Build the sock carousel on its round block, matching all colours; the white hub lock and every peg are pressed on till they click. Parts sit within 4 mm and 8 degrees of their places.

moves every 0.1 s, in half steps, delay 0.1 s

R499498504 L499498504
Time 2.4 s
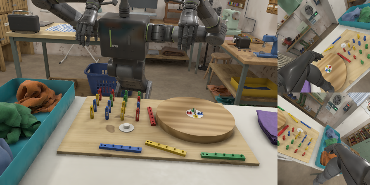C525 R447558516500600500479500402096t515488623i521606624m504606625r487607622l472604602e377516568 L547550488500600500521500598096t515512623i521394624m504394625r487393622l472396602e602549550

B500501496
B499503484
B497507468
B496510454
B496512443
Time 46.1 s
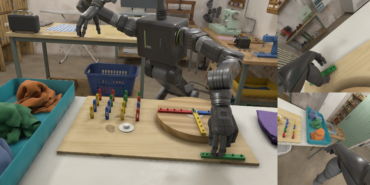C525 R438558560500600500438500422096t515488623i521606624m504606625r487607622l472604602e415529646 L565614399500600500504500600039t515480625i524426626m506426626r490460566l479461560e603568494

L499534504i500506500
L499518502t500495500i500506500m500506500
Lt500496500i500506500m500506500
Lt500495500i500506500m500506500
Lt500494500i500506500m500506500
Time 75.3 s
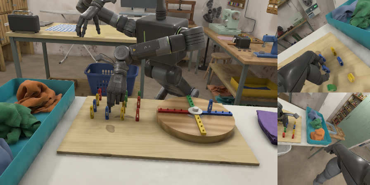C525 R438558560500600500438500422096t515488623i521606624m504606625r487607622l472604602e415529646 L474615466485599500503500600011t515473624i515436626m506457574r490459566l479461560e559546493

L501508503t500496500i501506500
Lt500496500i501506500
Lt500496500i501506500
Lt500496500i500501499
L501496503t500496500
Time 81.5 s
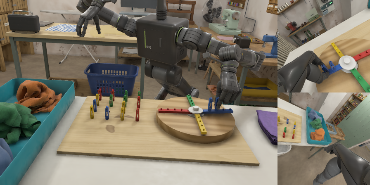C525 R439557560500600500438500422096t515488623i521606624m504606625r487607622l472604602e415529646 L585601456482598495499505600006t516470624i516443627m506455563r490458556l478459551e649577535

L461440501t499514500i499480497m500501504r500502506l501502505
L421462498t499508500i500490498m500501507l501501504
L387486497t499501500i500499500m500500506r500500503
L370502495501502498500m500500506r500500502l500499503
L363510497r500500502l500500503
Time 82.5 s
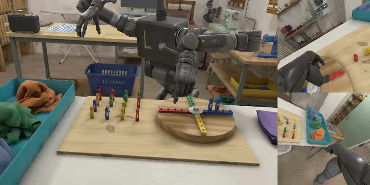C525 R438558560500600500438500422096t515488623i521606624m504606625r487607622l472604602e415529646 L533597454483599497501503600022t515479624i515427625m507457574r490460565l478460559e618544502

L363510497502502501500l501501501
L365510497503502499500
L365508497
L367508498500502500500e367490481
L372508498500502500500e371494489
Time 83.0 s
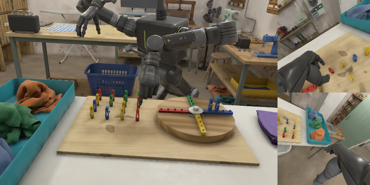C525 R438558560500600500438500422096t515488623i521606624m504606625r487607622l472604602e415529646 L499600453484599500503501600022t515479624i515427625m507457574r490460566l479461560e585538493

L382508498e378506498
L398506497e393510504
L416506499e415510509
L442508498
L461510500
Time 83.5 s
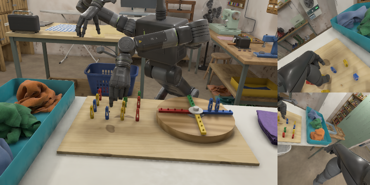C525 R438558560500600500438500422096t515488623i521606624m504606625r487607622l472604602e415529646 L475602453485599500503500600022t515479624i515427625m507457574r490460566l479461560e561539494

L483508500
hold
hold
hold
L502498501
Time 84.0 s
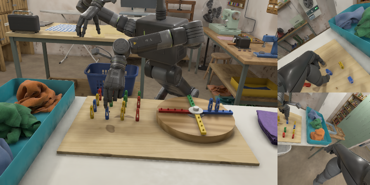C525 R438558560500600500438500422096t515488623i521606624m504606625r487607622l472604602e415529646 L473604452484599500503501600022t515479624i515427625m507457574r490460566l479461560e558540494

hold
L502498501
L504498500
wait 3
L504520501502502501500t500498500i500503500
L504540501t500495500i500505500
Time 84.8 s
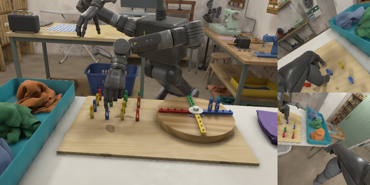C525 R438558560500600500438500422096t515488623i521606624m504606625r487607622l472604602e415529646 L473604452484599500503501600022t515479624i515427625m507457574r490460566l479461560e558541494

L504554501i500506500
L501550503t500496500i500506500
L501540503t500496500i500506500
L501526503t500496500i500506500
L502514501t500496500i501506500
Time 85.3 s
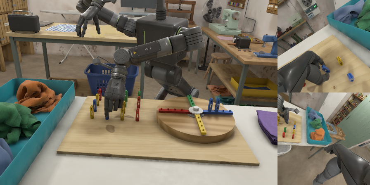C525 R438558560500600500438500422096t515488623i521606624m504606625r487607622l472604602e415529646 L473615452484599501504500600012t515473624i515435626m507457574r490460566l479461560e558546493

Lt500496500i501506500
Lt500496500i501506500
Lt500496500i501506500
Lt500496500i500501500
L501496503t500496500
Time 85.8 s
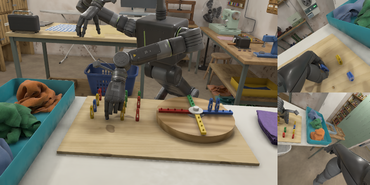C525 R438558560500600500438500422096t515488623i521606624m504606625r487607622l472604602e415529646 L473617452484599501504500600003t515467624i516442626m507456574r490460566l479461560e557547493

L501484503t500499500i500502499e499486504
L504466501t500496498i501510497m500500499r500500499l500500499
L514442502t500492497i502515495m500500497r500500497l500500498
L529430503t501487496i503516495l501500497
L559426502t501486496i502513496m500500497r500500497
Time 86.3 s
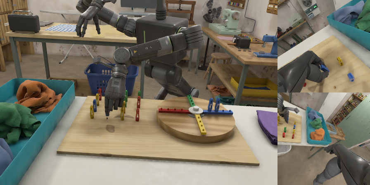C525 R438558560500600500438500422096t515488623i521606624m504606625r487607622l472604602e415529646 L475609453484599501504500600001t515467624i516446625m507456573r490460564l479461558e561542493

L592434503m500500497r500500497l501500497e594460497
L620448503i502513495m500500497r500500497
L633460506498500499500t502487496m500500497r500500497l500500498
L641470508498498499500m500500497r500500497l500500498
L641472508e637506523
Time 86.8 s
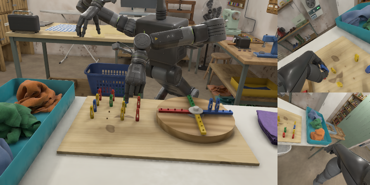C525 R438558560500600500438500422096t515488623i521606624m504606625r487607622l472604602e415529646 L500596453484599499504501600000t514466624i517446626m507456568r490460560l479461555e590537494

L640474505500498500500m500500497r500499498l500499498e635514533
L640474505e632528541
L640474507499498497500t503487496m500500497r499499498e625538548
L641472508
L641474508498498499500m500499498r499499499l500499499
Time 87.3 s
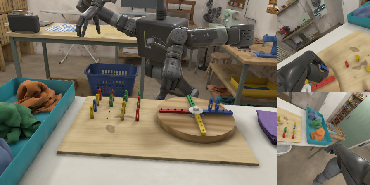C525 R438558560500600500438500422096t515488623i521606624m504606625r487607622l472604602e415529646 L534590454484599498502503600000t515466624i517446626m507456564r490459557l479460552e622544504

L640472507
L640472507
L640472507499498497500i501512495r500498499l500499499
L640478507
L636490505499496497500
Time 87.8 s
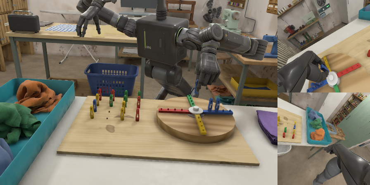C525 R439557560500600500438500422096t515488623i521606624m504606625r487607622l472604602e415529646 L568584455484599496501504600000t515466624i516445626m507455563r490458556l478459551e642565521

L623520504
L601550506e527578567
L563570504e517562554
L527574502e510546541
L506564502e510522530
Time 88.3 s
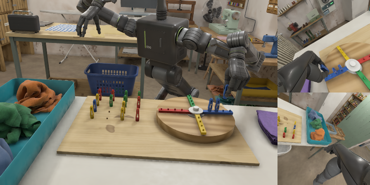C525 R439557560500600500438500422096t515488623i521606624m504606625r487607622l472604602e415529646 L592593456484599496500504600000t515466624i516445626m507455563r490457556l478458551e649581535

L499548502e505516519
L497526501e504504510
Le501502503
hold
hold
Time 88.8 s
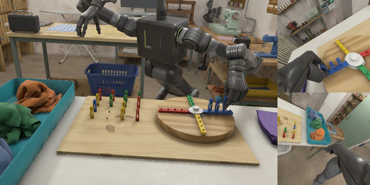C525 R439558560500600500438500422096t515488623i521606624m504606625r487607622l472604602e415529646 L593602456485599496500504600000t515466624i516445626m507455563r490457556l478458551e649582538

hold
hold
hold
L497498501
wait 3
L497500501501498503500
L498504499503498503500
L498508499
L500510500502500501500
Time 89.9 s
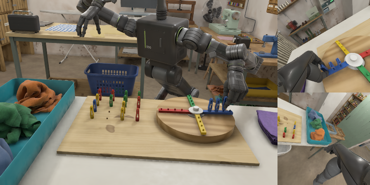C525 R439557560500600500438500422096t515488623i521606624m504606625r487607622l472604602e415529646 L592603455483599497499503600000t515466624i516445626m507455563r490457556l478458551e649582537

L499512502
L499516502
L497520501
L499524502
L499522502
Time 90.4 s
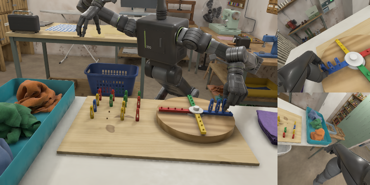C525 R439557560500600500438500422096t515488623i521606624m504606625r487607622l472604602e415529646 L592605455483598497499503600000t516465624i516445626m507455563r490457556l478458551e650582538

hold
hold
hold
L497504501t501493498i501506498
L497498501t500501500i500501500
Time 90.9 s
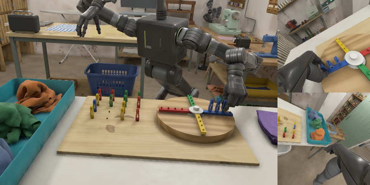C525 R439557560500600500438500422096t515488623i521606624m504606625r487607622l472604602e415529646 L592606455483598497498503600000t516465624i516445626m507455563r490457556l478458551e650582538

L497496501i500499500
L497492501t500502500i500499500
L499480502t501502500i500498500
L499466502t501502500i500497500e496498490
L499446502t500508500i499489499m500501504r500501504l500501503e495492485
